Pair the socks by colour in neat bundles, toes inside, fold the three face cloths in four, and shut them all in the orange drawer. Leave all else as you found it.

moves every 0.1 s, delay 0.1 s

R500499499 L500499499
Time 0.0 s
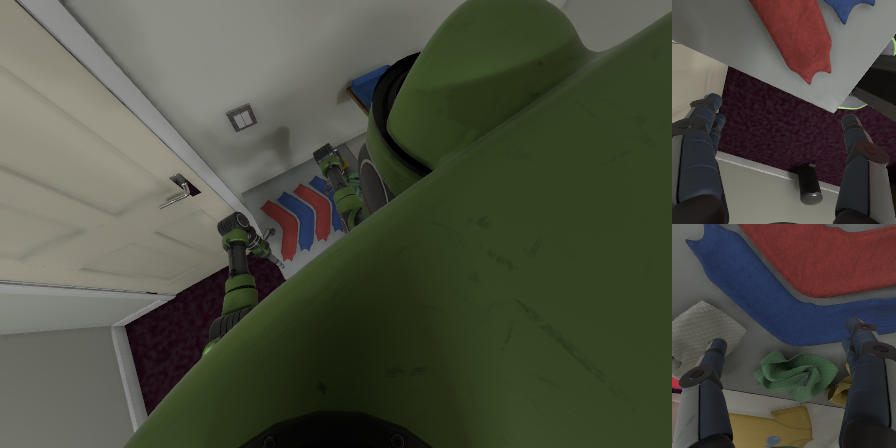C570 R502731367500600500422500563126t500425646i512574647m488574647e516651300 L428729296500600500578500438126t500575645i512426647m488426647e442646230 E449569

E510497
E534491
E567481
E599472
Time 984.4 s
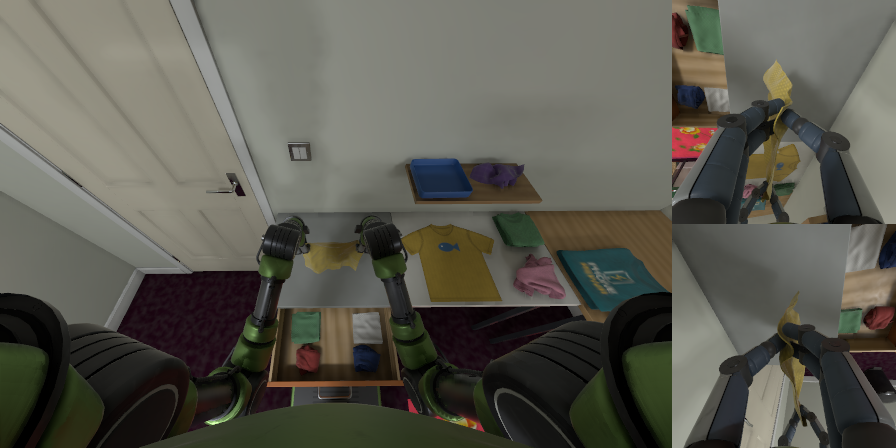C555 R523667343488598518493517402000t500495647i512507648m488506647e556658245 L474667342512598518489483598000t500505646i512492648m488495647e446658243 E500555

R501505464497500500500 L500505464497500500500
R501506465497500500500 L500507465497500500500
R501508465497500500500 L500508465497501500500
R501509465496500500500 L500508465497501500500
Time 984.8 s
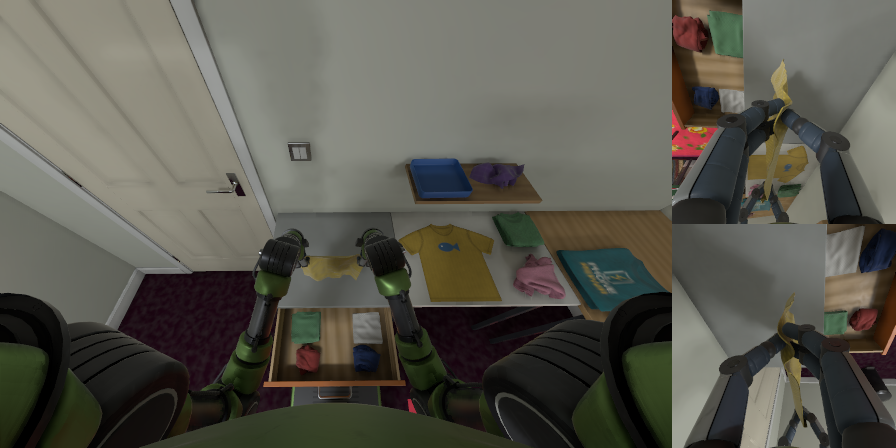C555 R524669332488598515493514401000t500495647i512507648m488506647e560658236 L474669331512598515490486598000t500505646i512492648m488495647e442657234 E500555

R501508465 L500508465497500500500
R501508465497500500500 L500508465497500500500
R501508464497500500500 L500509465497500500500
R501510465497500500500 L500510465497500500500
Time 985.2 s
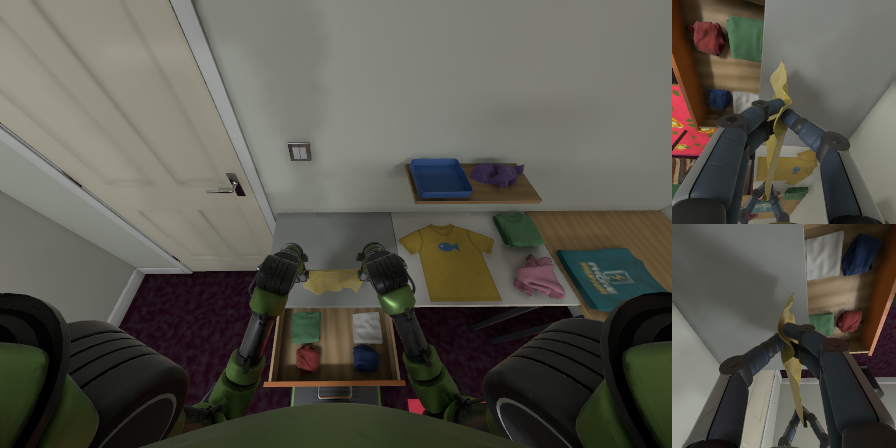C555 R524672321488599512493511401000t500495647i512507648m488506647e565656228 L474672320512599512490489599000t500505646i512492648m488495647e437656225 E500555

R501512466497500500500 L500511466497500500500
R501515469496500500500 L500514468496500500500
R501518471496500500500 L500518471496500500500
R501521474496500500500 L500522474496500500500
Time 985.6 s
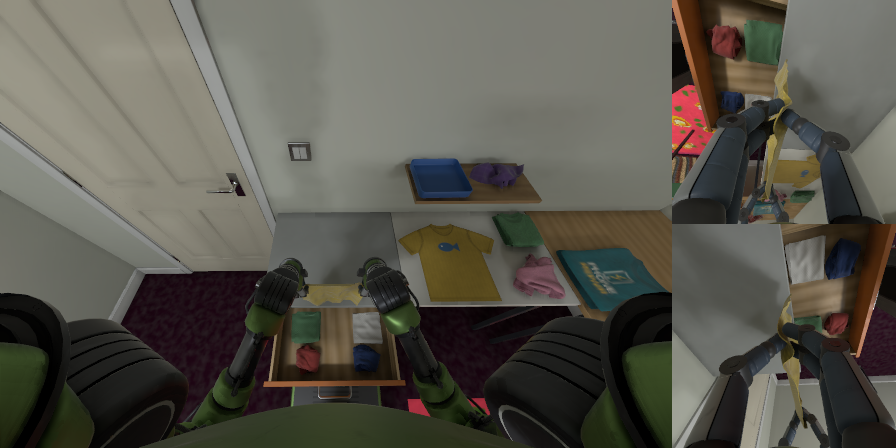C555 R524676312488599508492508401000t500495647i512507648m488506647e570654222 L474676311512599509490492599000t500505646i512492648m488495647e433653218 E500555

R501524477496500500500 L500524477496500500500
R500526484496500500500 L500526484496500500500
R500527491496500500500 L500527491496500500500
R500527500496500500500 L500527500496500500500
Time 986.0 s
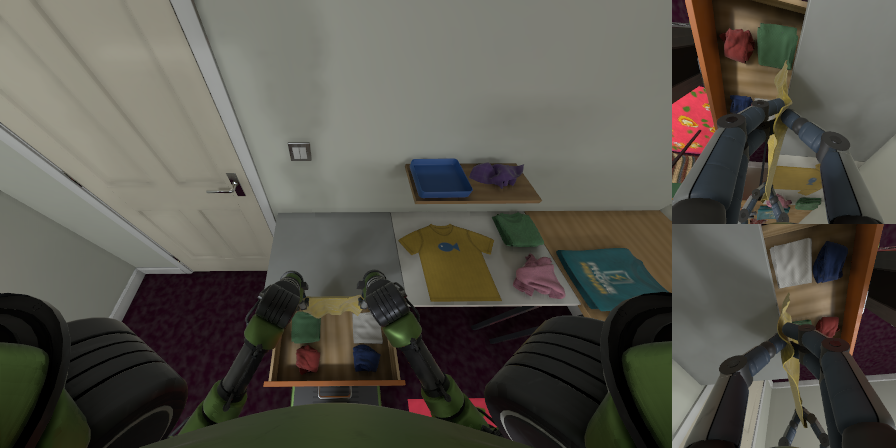C555 R524684305488599504492503400000t500495647i512507648m488506647e575652216 L474684304512599505490497599000t500505646i512492648m488495647e427651213 E500555

R500526509496500500500 L500526509496500500500
R500522518495500500500 L500522518495500500500
R500518525495500500500 L499518525495500500500
R500513531494500500500 L500513530494500500500
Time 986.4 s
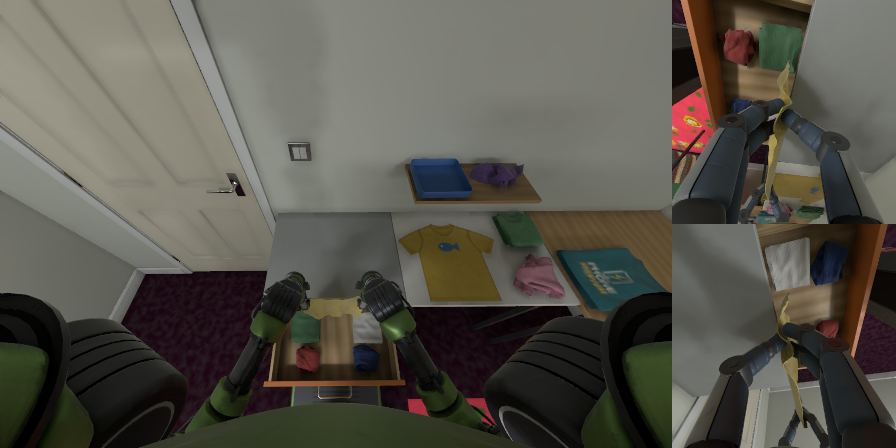C555 R522694306488599499493498400000t500495647i512507648m488506647e572655216 L472694305512599500489502599000t500505646i512492648m488495647e428654211 E500555

R500510533494500500500 L499510533494500500500
R500509534494500500500 L499509534494500500500
R500509534494500500500 L499509535494500500500
R500510534494500500500 L499511534494500500500
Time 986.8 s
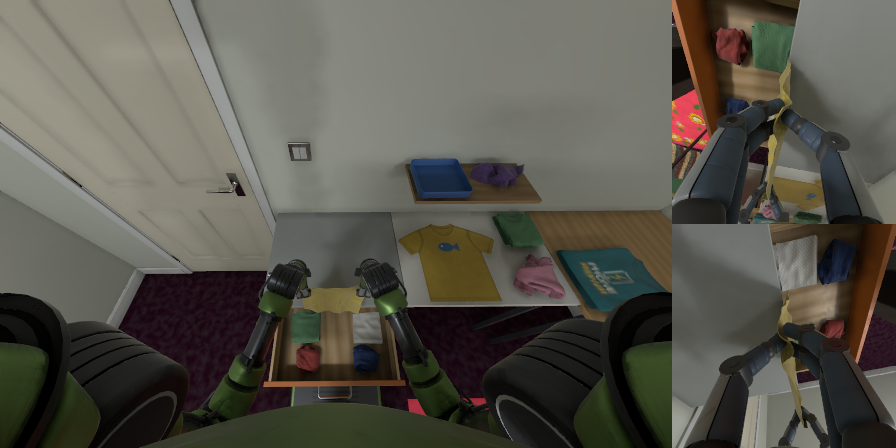C555 R524696319488599491493490401000t500495647i512507648m488506647e563657229 L474696319512599492490510599000t500505646i512492648m488495647e439656227 E500555

R500512533494500500500 L499512533494500500500
R500513533494500500500 L499513532494500500500
R500514532494500500500 L500513532494500500500
R500514532494500499500 L500514532494500500500
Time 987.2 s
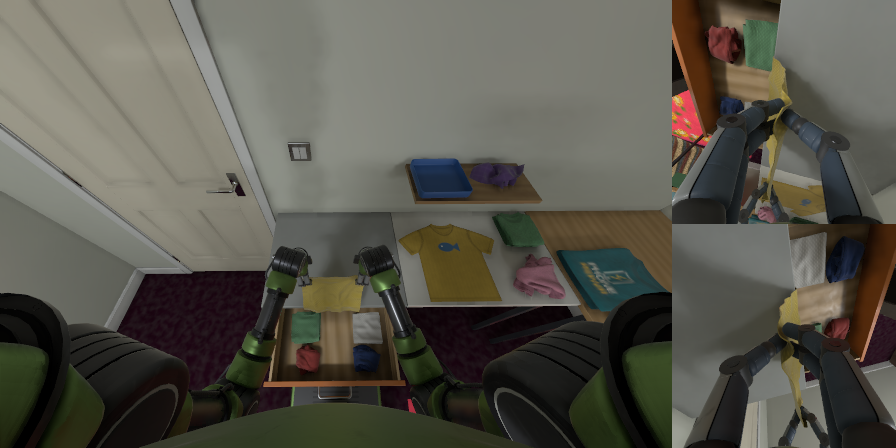C555 R524700330488598484493483402000t500495647i512507648m488506647e557658242 L474700329512598484490517598000t500505646i512492649m488495647e445658239 E500555

R500515531494500499500 L500515531494500500500
R500516531494500500500 L499517531494500500500
R500518530494500500500 L499518530494500500500
R500519529495500500500 L499519529495500499500
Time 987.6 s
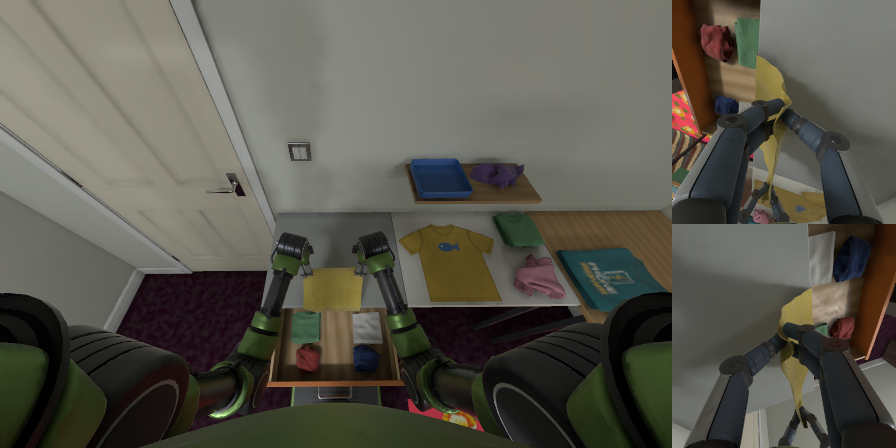C555 R524705339489597477493477403000t500495647i512507648m488506647e554658251 L474705338512597478490523597000t500505646i512492649m488495647e447658249 E500555

R500519529495500500500 L499519529495500500500
R500519528495500500500 L499519529495500500500
R500519529495500500500 L499519529495500500500
R500519529495500500500 L500518529495500500500
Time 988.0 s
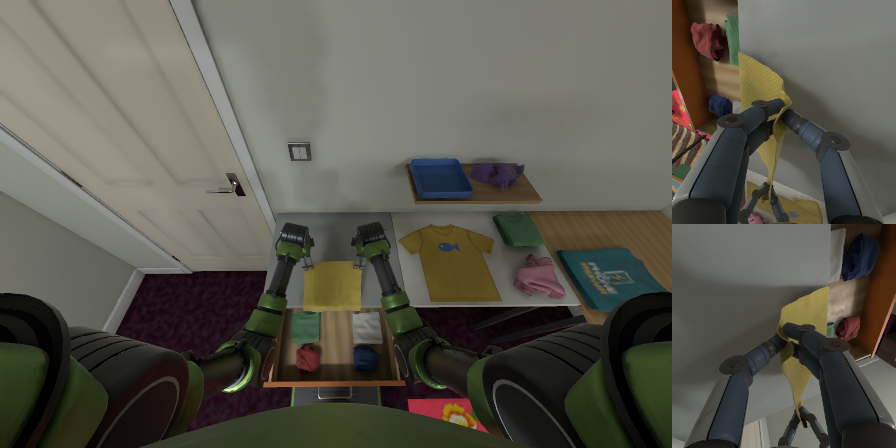C555 R524712350489595470493470405000t500495647i512507648m488506647e551655265 L474713349513595471490530595000t500505646i512492649m488495647e450656264 E500555

R500518529495500500500 L500518528495500500500
R500517527495500500500 L500516527495500500500
R500515525496500500500 L499515525496500500500
R500512521497500500500 L499512521497500500500
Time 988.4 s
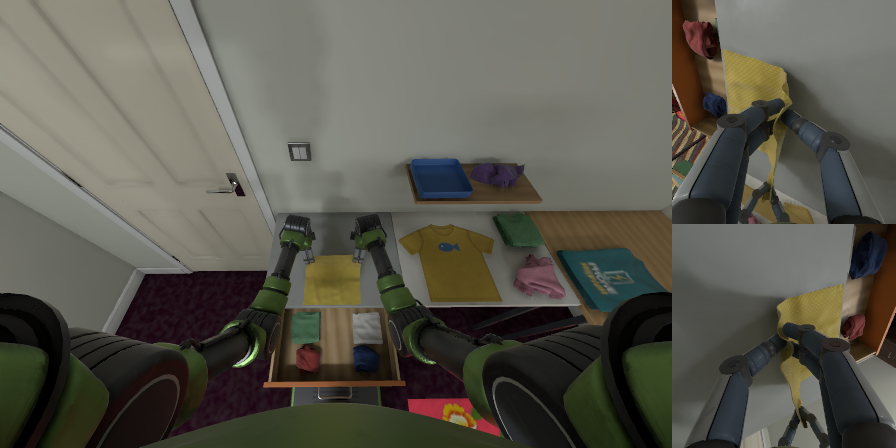C555 R524718359489593465493464407000t500495647i512507648m488506647e548651278 L474718358513593465490536593000t500505646i512492649m488495647e452652276 E500555

R500509516498500500500 L499509516498500500500
R500505510 L500505510
hold
hold
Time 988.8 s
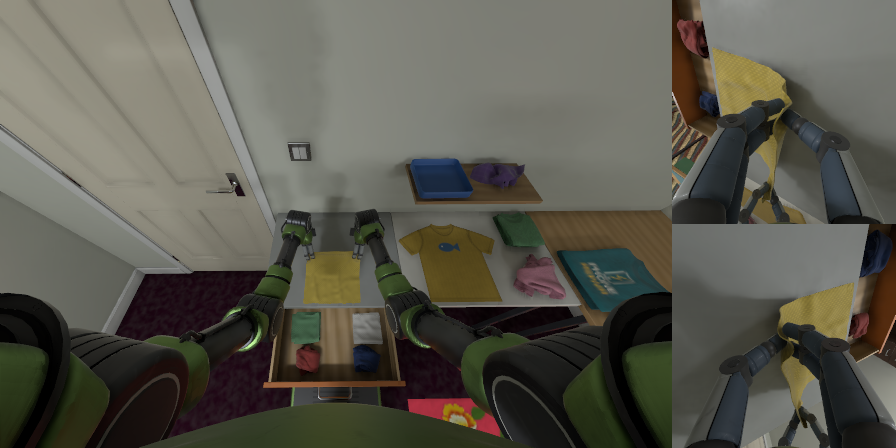C555 R524721363489592462493462408000t500495647i512507648m488506647e547648284 L474721362513592463490538592000t500505646i512492649m488495647e453649282 E500555

hold
hold
hold
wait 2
R501500500
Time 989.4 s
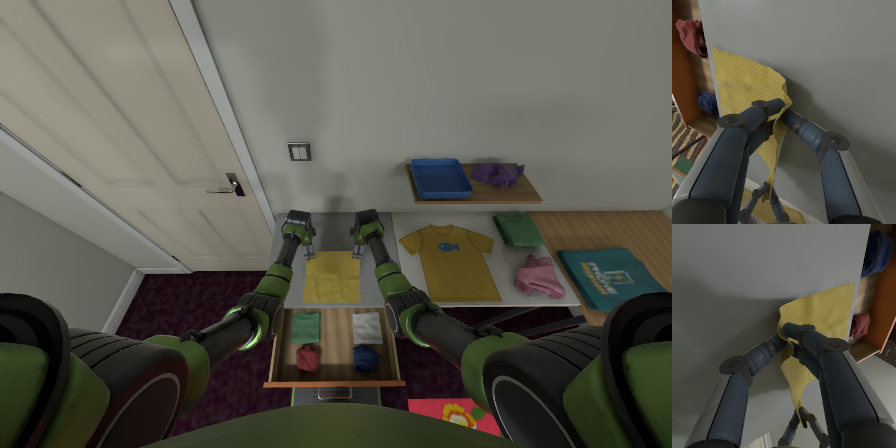C555 R524721363489592463493462408000t500495647i512507648m488506647e547648284 L474721362513592463490538592000t500505646i512492649m488495647e453649282 E500555

hold
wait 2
R500497495502500500500 L499497495502500500500
R499495489506500500500 L499495490505500500500
R499492482511500500500 L499493483510499500500
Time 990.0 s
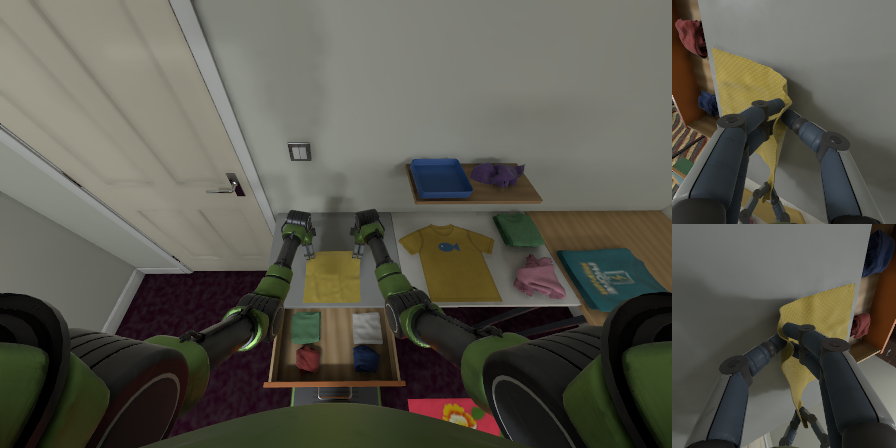C555 R524721362489593465493464407000t500495647i512507648m488506647e548649282 L474721361513593465490536593000t500505646i512492649m488495647e453650280 E500555

R499490476515500500500 L499491477515499500500
R499488472519501500500 L498489473519500500500
R498489470521501500500 L498489472521500500500
R499491470522500500500 L498491471522500500500
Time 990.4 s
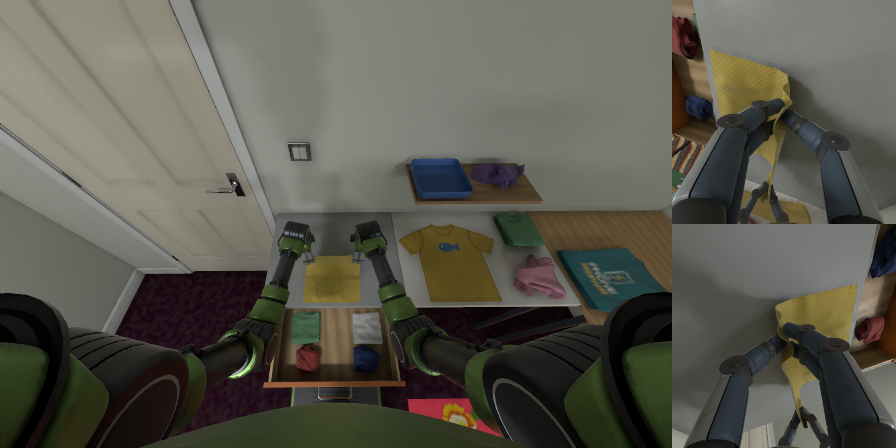C555 R523718356489597480492479402000t500495647i512507648m488506647e550654269 L473718355513597480490521597000t500505646i512492649m488495647e451655267 E500555

R499493470522500500500 L499493472522500501500
R499495471522500500500 L499496472522500501500
R500497471522500501500 L499498472522500500500
R500500471522500501500 L498500472522500500500
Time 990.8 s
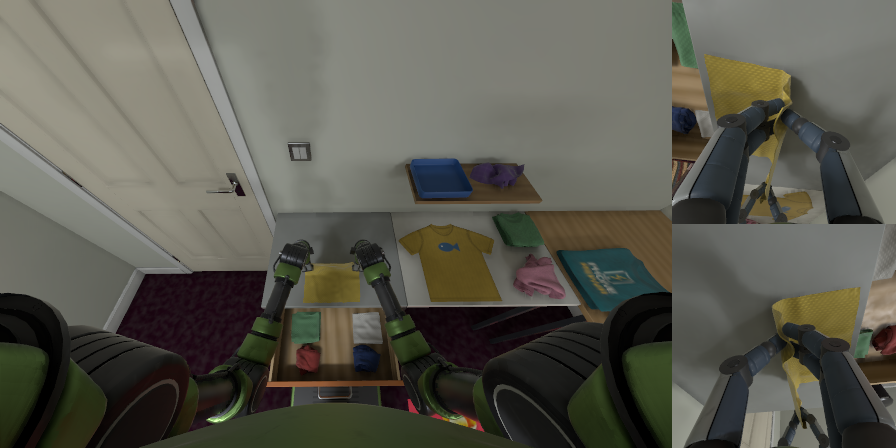C555 R523716347489599508492507401000t500495647i512507648m488506647e557658243 L473716347512599508489493599000t500505646i512492649m488495647e445658242 E500555

R500503470522500500500 L498502472522500500500
R500506471522500500500 L498505472522500500500
R499508472522499500500 L498508473522500500500
R499510474521499501500 L499510475521500500500
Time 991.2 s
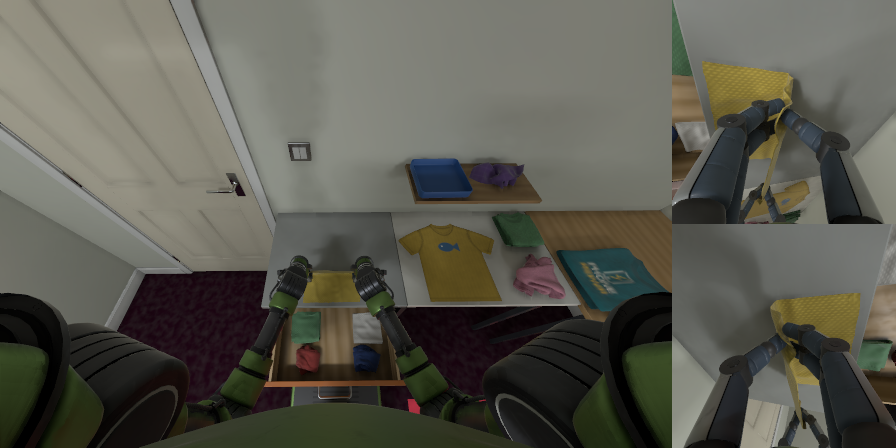C555 R523717339489594532492531405000t500495647i512507648m488506647e564656228 L472718339511594532489469595000t500505646i512492648m488495647e439656225 E500555

R499512475519499500500 L500512476520500500500
R499514477518499500500 L500514478518501501500
R499515479518499500500 L500516479518501501500
R500517480518500500500 L499517480518501500500
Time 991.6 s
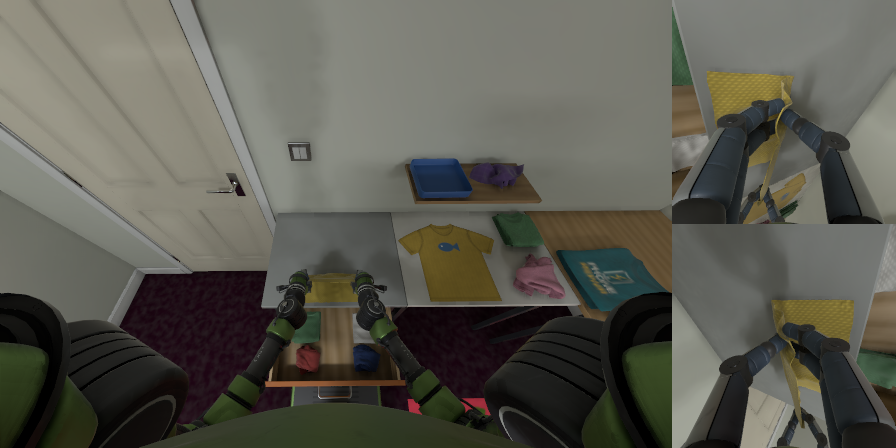C555 R523721333489587549492548413000t500496647i512507648m488506647e570654222 L472721333510587549489452587000t500505646i512492648m488495647e434653218 E500555

R500520481519500501500 L499519481519500500500
R500521482521500501500 L500520482521500500500
R499522483522499501500 L501521484522501500500
R499520485521499501500 L501520486521501500500
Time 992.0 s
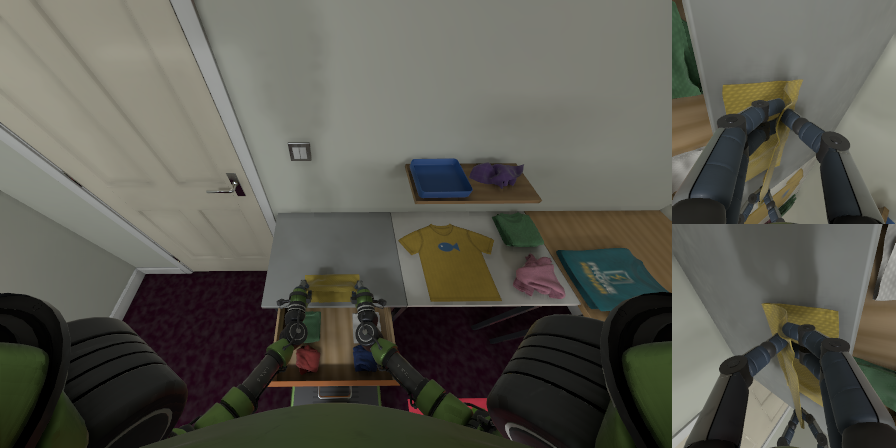C555 R523727327488575566492565425000t500496646i512507648m488506647e576653221 L471727327510575566490435576000t500505646i512492648m488495647e428652216 E500555

R499517488517499501500 L501517489518501500500
R500513491513500501500 L500512492513500499500
L500507495
hold
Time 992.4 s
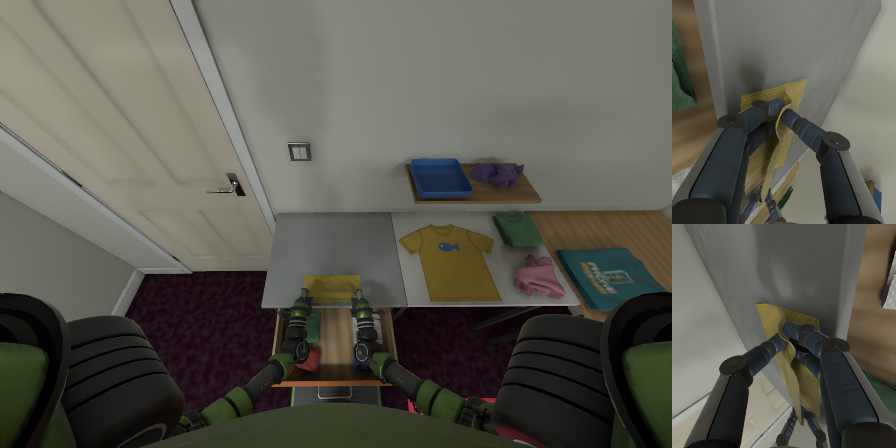C555 R522733323487560579492578438000t500496646i512507648m488506647e577654227 L472732324511561579490422562000t500505646i512492648m488495647e426653222 E500555

R500501499 L500501499501500500500
hold
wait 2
R501499500t500512494i500490495m500491496 L500499501t500488493i500512494m500508496
R501498501t500500497i500499497m500500498 L499498501t500499497i500502497m500499498
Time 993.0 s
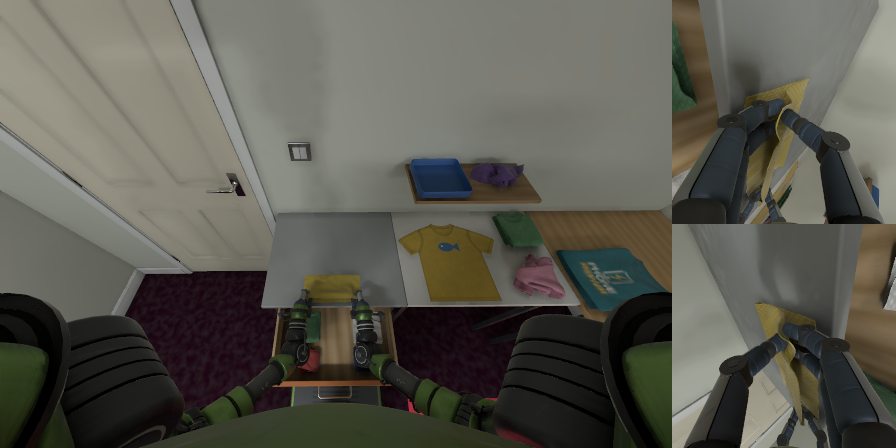C555 R522733323487560579492579439000t500496646i512507648m488506647e576654228 L472733324511560579490422561000t500505646i512492648m488495647e427653222 E500555

R501497502t500489499i500508498m500509499 L499497502t500511499i500493498m500490499
R501497502t500485499i500511498m500511499 L499497501t500514500i500490499m500487500
R500497502t500484500i500512499m500512500 L500497502t500515501i500488500m500487501
R500496502t500492500i500507500m500507500 L500497502t500508501i500493501m500493501
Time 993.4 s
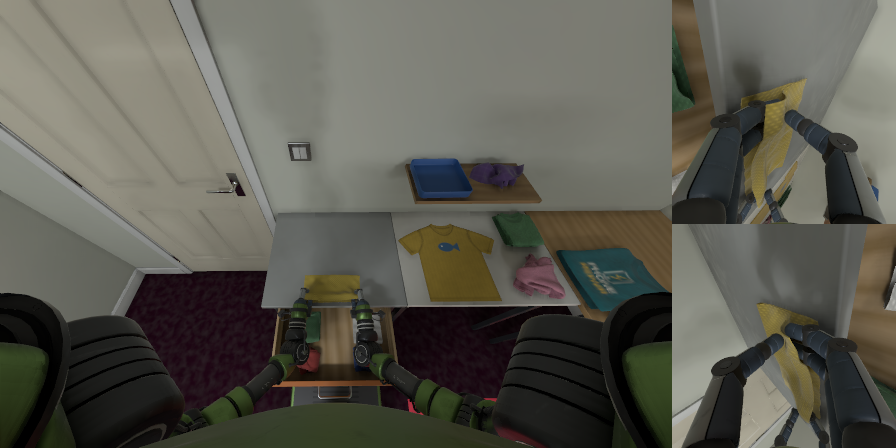C555 R522732323487560579492579439011t500485645i512514646m488514646e576654227 L471732324511560579490422561011t500515645i512486646m488486646e427653221 E500555

R500496502m500503500 L500496502t500502500i500497500
R500496502t500501500 L500496502
R500497502m500499500 L500496502
R500497501 L499497501
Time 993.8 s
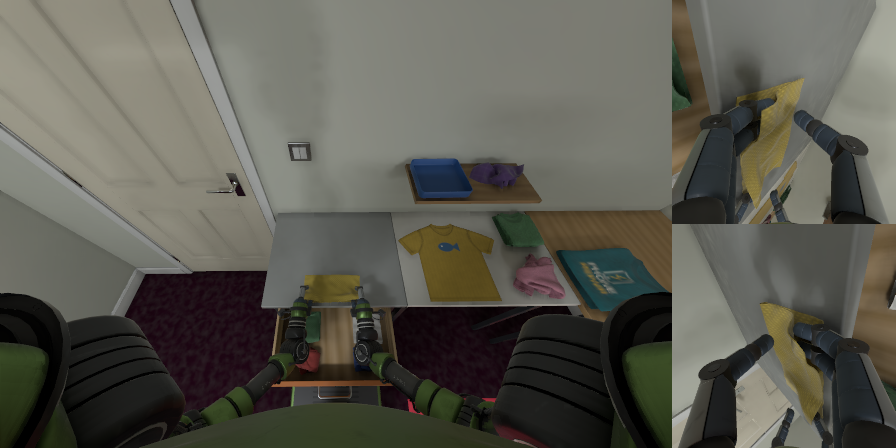C555 R522731324487560579492579439021t500480645i512518646m488519646e576654227 L471731325511560579490422561021t500520646i512482647m488482647e427653221 E500555

R502498499 L498498499
R503499496 L497499496
R506499494 L495499493
R507499491 L493500490
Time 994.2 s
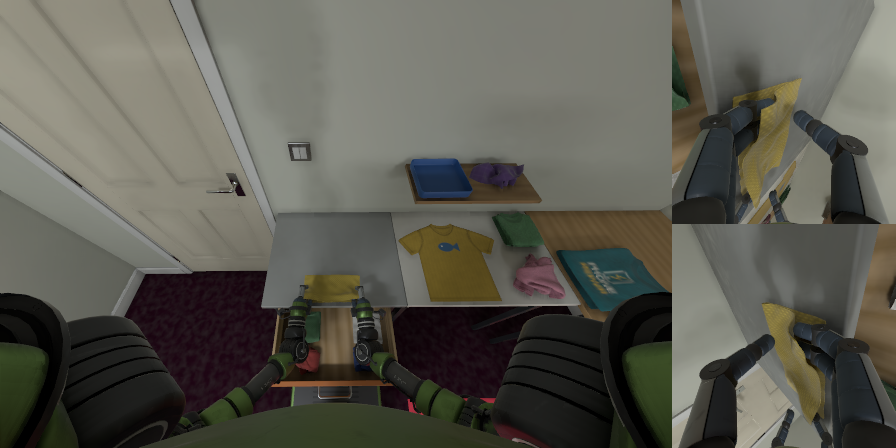C555 R523731324487560579492579439020t500481645i512518646m488518646e577654226 L471730325511560579490422561020t500519645i512482647m488482647e426653220 E500555

R509499488 L491500488
R511500486 L489500486
R513500484 L488499484
R514500483 L487500483
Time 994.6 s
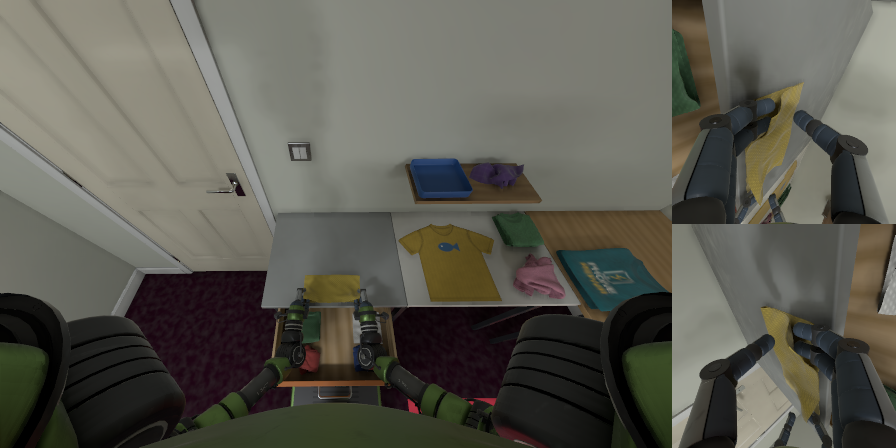C555 R526730320487560579492579439020t500481645i512518646m488518646e581652224 L468730321511560579490422561020t500519645i512482647m488482647e424651217 E500555

R514500483 L487500482
R513499484 L487500483
R510499489 L491500488
hold
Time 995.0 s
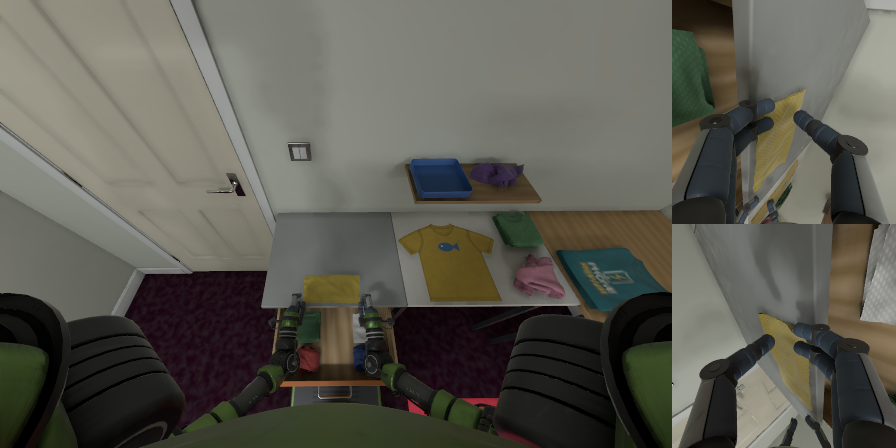C555 R530730315487560579492579439020t500481645i512518646m488518646e585651222 L464731316511560579490422561020t500519645i512482647m488482647e421649214 E500555

hold
R501500499
hold
hold
hold
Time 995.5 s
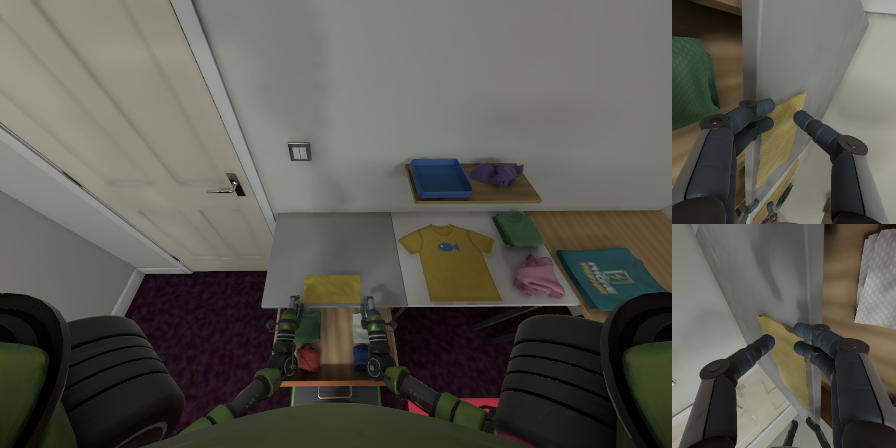C555 R531730314487560579492579439020t500481645i512518646m488518646e586650222 L463731315511560579490422561020t500519645i512482647m488482647e421649213 E500555

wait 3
R499500499t500490500i500509500m500510500 L501497501499498499500t500508500i500492500m500492500
R499499497t500482500i500517500m500518500 L502495502498496498500t500517500i500483500m500483500
R498498496500499499500t500476500i500523500m500524500 L504491504496492497500t500520500i500480500m500480500
R497497494 L506489504493488495500
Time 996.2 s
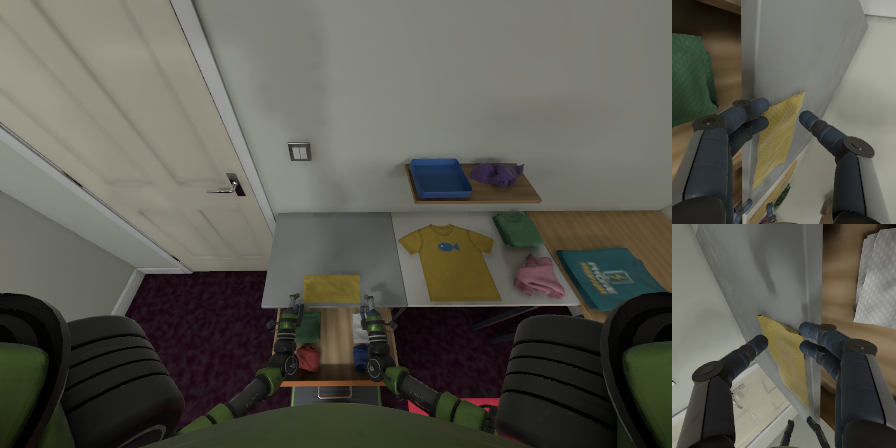C555 R531730313487560579492579439049t500466645i512532646m488532647e587650223 L463729315509561578486423562047t500533646i512469647m488469647e419649215 E500555

R496496493501499499500t500490500i500511500 L508487505491485494500
R496495493 L509486505490483493500m500497500
R496495492501499499500 L510486505490482493500
R496495492 L510486505489482493500
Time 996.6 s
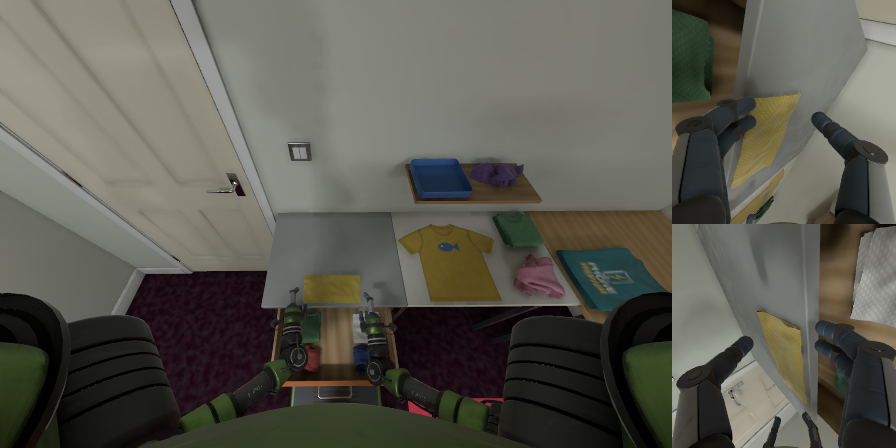C555 R530729311487559579493579440069t500456645i512542646m488542646e589650225 L465725317501568574472430565061t500540645i512461647m488461647e416649219 E500555

R495495492501499499500 L510486505489482493500
R496496492 L510487506489483492500
R496496492501499499500 L510490507490483492500
R496497493 L511492508490483492500
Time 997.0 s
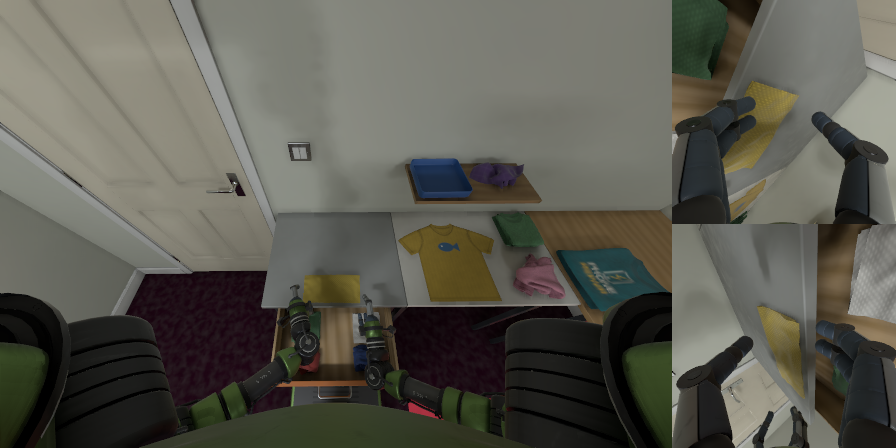C555 R528727308487559580495580440069t500456645i512542646m488543646e593649230 L468721319493577563451442565062t500540645i512461647m488461647e420652224 E500555

R496498493 L512495509490482493500
R496499493501499499500 L512497509489482493500
R496499493 L512498510489482493500
R496499493 L512498510489483493500
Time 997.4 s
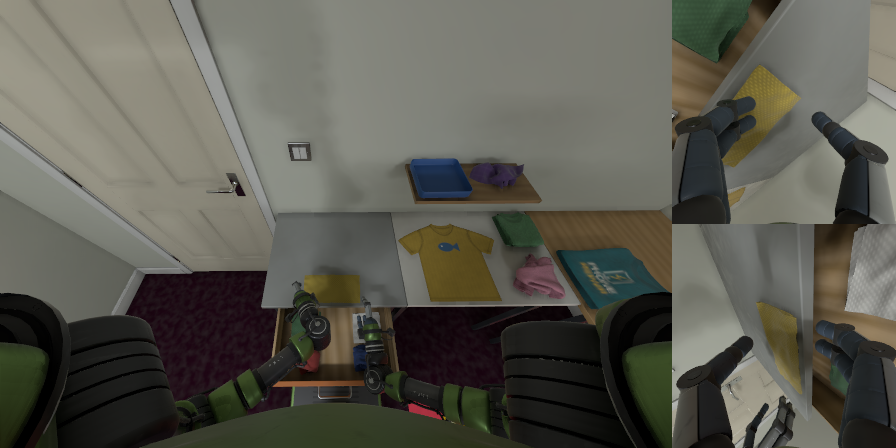C555 R527727306487558580496581441069t500456645i512542646m488543646e594649233 L472720321488585552434454559062t500540645i512461647m488461647e428655229 E500555

R496499493 L512498510490483493500
R496498493501499500500 L512498510490482492500
R496498493 L512498510490482492500
R496499493501499499500 L511499510490482492500
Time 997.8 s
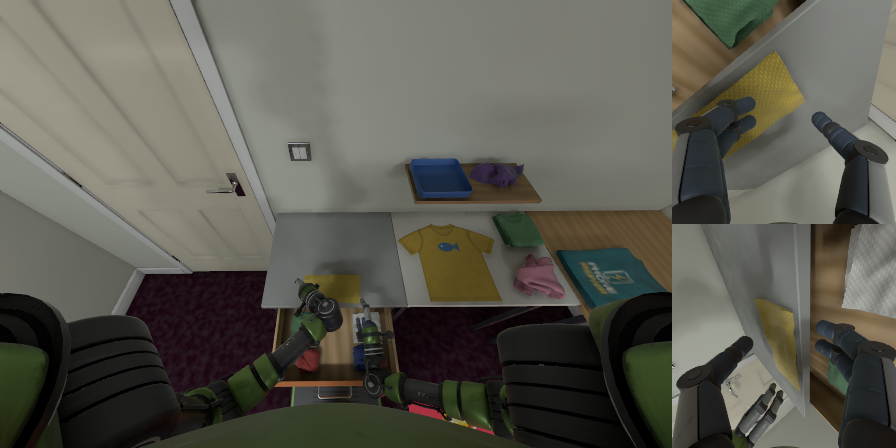C555 R526726304486557581497581442069t500456645i512542646m488543646e595650237 L476720325487591540420467549062t500540645i512461647m488461647e437657235 E500555

R496499493 L511499510490483493500
R496499493 L511500510490483493500
R496499492501499499500 L511503510489483493500
R496500492 L510506509489482492500
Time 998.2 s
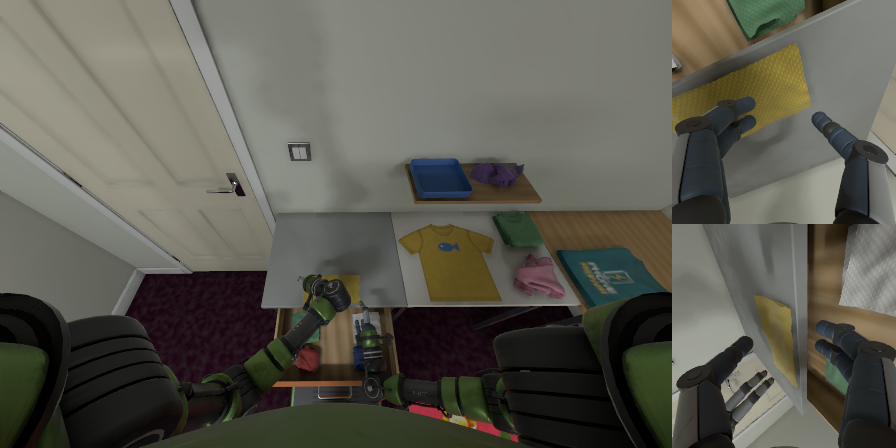C555 R525726302486557581498582442069t500456645i512542646m488543646e595650241 L480720328488596526409479536062t500540645i512461647m488461647e445658243 E500555

R495501492 L510508509490482492500
R495501492 L510510508490482493500
R495501492500499499500 L510510508490482493500
R496501492501499499500 L509511508490483493500
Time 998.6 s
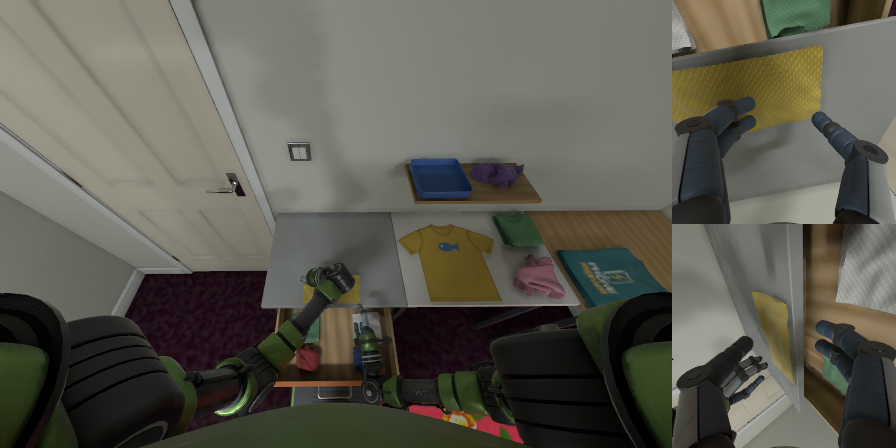C555 R523727299485557581499582443069t500456645i512542646m488543646e594650245 L483723330492599513402490518062t500540645i512461647m488461647e452657252 E500555

R496502492501499499500 L508513507490483492500
R496502492 L507515506490483493500
R495501492501499499500 L506519505493488495500
R495501492 L504521503496493497500
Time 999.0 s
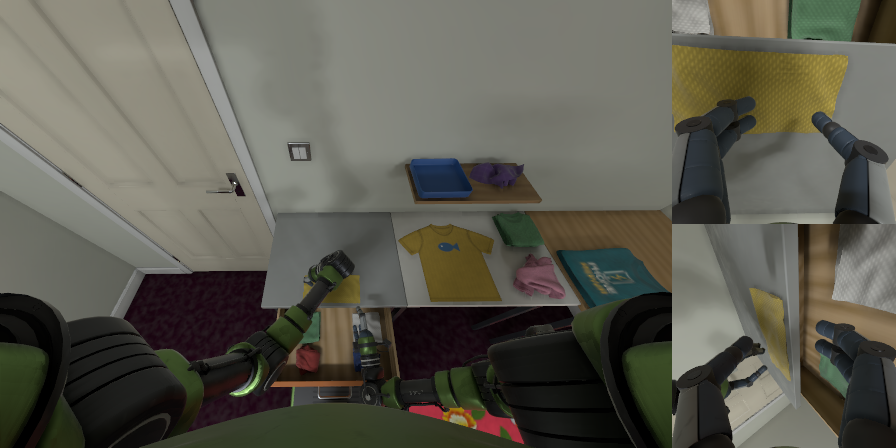C555 R522727297485556582500582443069t500456645i512542646m488543646e592651248 L486729332498600502400498501062t500540645i512461647m488461647e457656261 E500555

R496501493 L502521501
R497501494 L500518499
R498500496 L500511499
hold
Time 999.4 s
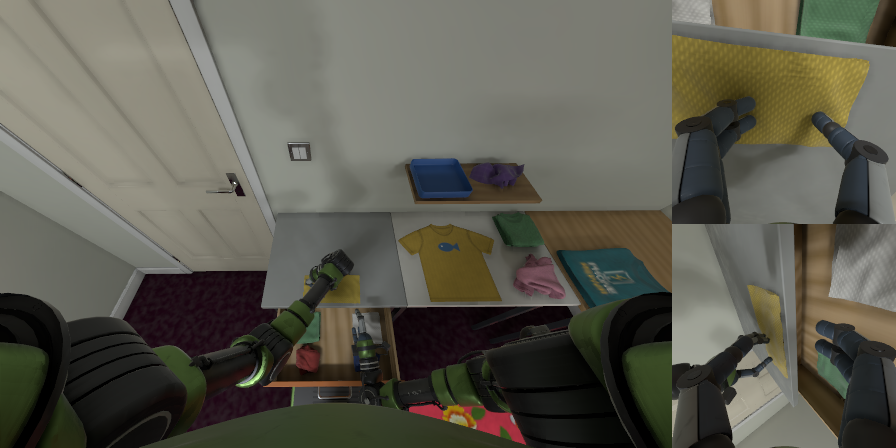C555 R521728295485556582501583444069t500456645i512542646m488543646e591651250 L487735332500600500400500498062t500540645i512461647m488461647e459655263 E500555

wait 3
L499500499
L499501499
L499502499
L500502500
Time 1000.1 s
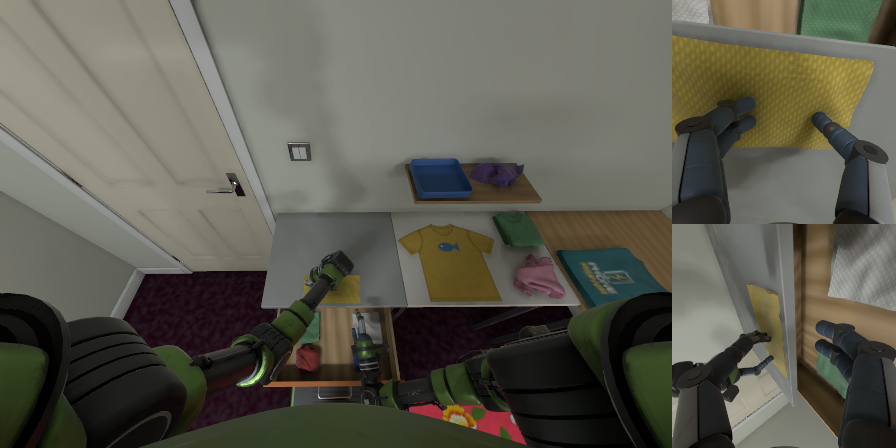C555 R521728295485556582501583444069t500456645i512542646m488543646e590651250 L487735332500600500400500498062t500540645i512461647m488461647e459655264 E500555

L500502500
L500502499
L499503499
hold
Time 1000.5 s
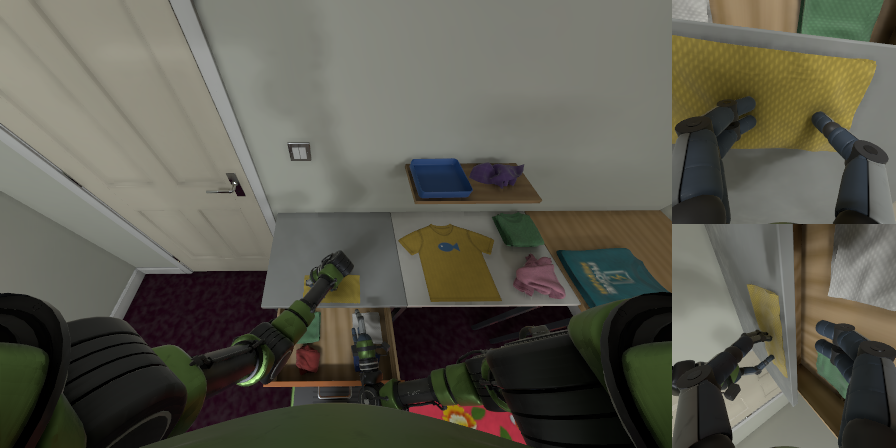C555 R521728295485556582501583444069t500456645i512542646m488543646e591651250 L487736333500600500400500498062t500540645i512461646m488461647e459655264 E500555

hold
R499500499 L499502499
L499501500500502500500m500499500
L499501503500505500500
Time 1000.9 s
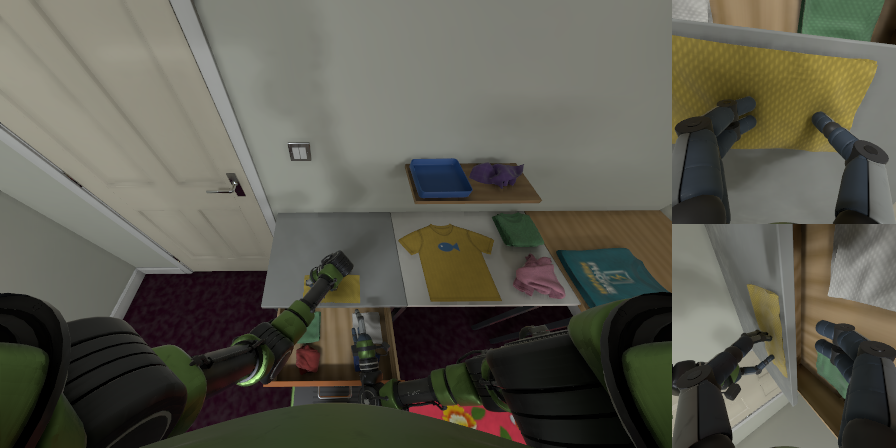C555 R521728295485556582501583444069t500456645i512542646m488543646e590651250 L487736333500600500400500499062t500540645i512461646m488461647e459655264 E500555

L498501506500508500500
L498502509500511501500
L499501510500513501500
L499501510500514500500
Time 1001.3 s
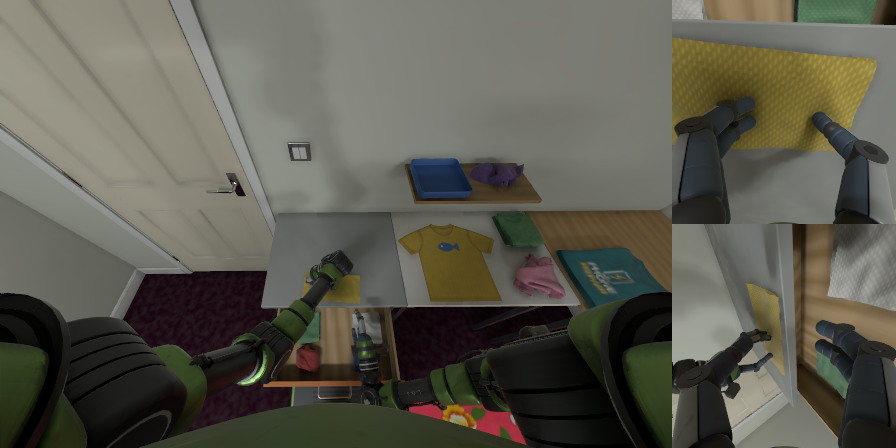C555 R521728295485556582501583444069t500456645i512542646m488543646e590651250 L487736336500600500400500510062t500540645i512461646m488461646e459655265 E500555

L499502511500515500500
L499502512500515500500
L499501512501516500500
L499501512501517500500
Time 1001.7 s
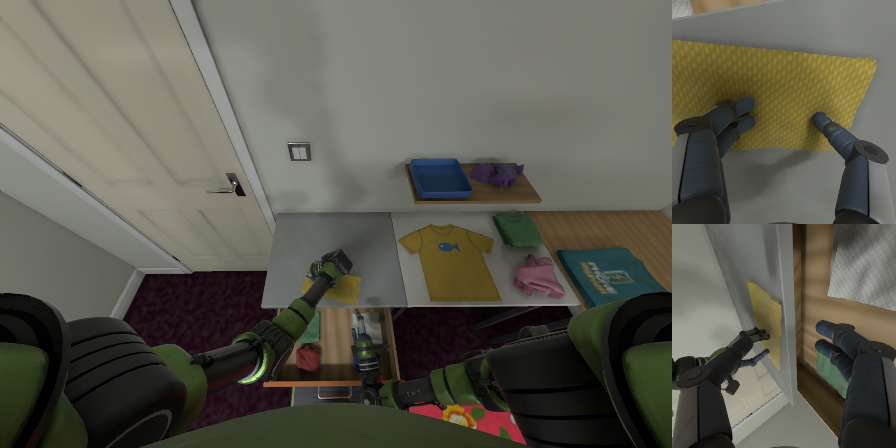C555 R521728295485556582501583444069t500456645i512542646m488543646e590651250 L487736339500600500403500524062t500540645i512461646m488461646e459655265 E500555

L499501512501517500500
L500502512500518501500
L500502512500518501500i500501501
L501501511500519500500m500500501
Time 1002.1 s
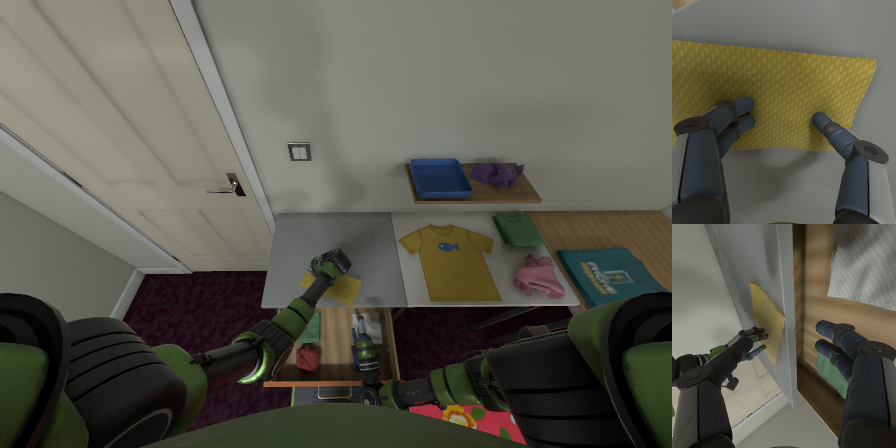C555 R521728295485556582501583444069t500456645i512542646m488543646e590651250 L487736343500600500410500544063t500540645i512460646m488460646e459654266 E500555

L501501511501519500500
L501501510501520500500
L502502509501520500500i500502500m500501500
L502502508501520500500
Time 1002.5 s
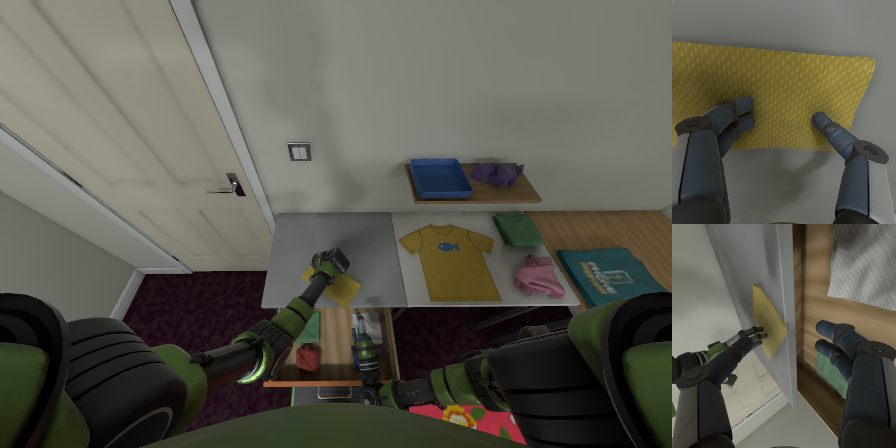C555 R521728295485556582501583444069t500456645i512542646m488543646e590651250 L487736347501600500420500560063t500540645i512460647m488460647e459655266 E500555

L503501506501520501500i500503500
L503501505501520501500
L503502504501520501500
L503502503501519500500
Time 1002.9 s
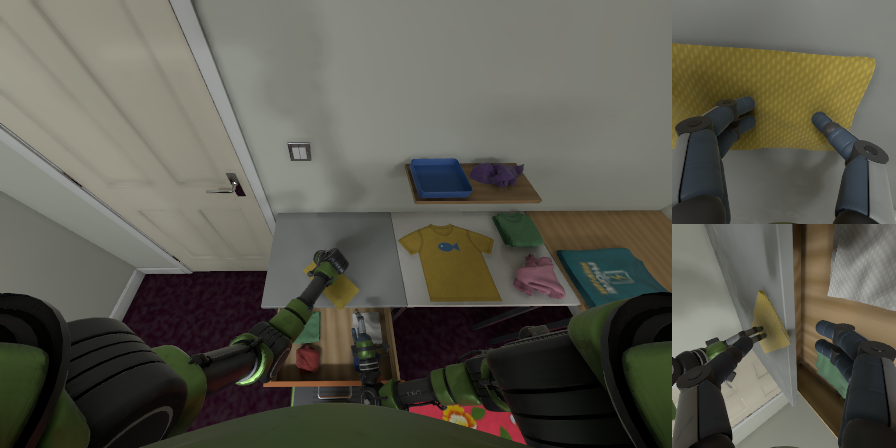C555 R521728295485556582501583444069t500456645i512542646m488543646e590651250 L489736349500600500436500576062t500540645i512460647m488461647e458655265 E500555

L503502501501519500500
L504502500501519500500i500503500
L504502499501519500500
L504502498501519500500
